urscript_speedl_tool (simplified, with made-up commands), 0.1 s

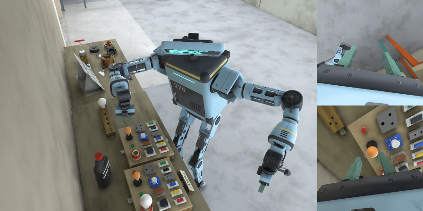R -224 1069 1160, -1 100 -1, 99 1 10, 47. L 517 1151 754, 0 100 -1, -51 0 -86, 68. Base. Camera 1258, -1 63 78, 100 2 0

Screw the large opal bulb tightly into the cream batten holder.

right: speedl(in_tool([0.182, -0.073, -0.083, -0.02, 0.04, -0.92]), a=5)
right: rq_move(89)
left: speedl(in_tool([0.000, 0.000, 0.000, 0.00, 0.00, 0.00]), a=5)
left: rq_move(97)
set_base([0.000, 0.000, 0.00])
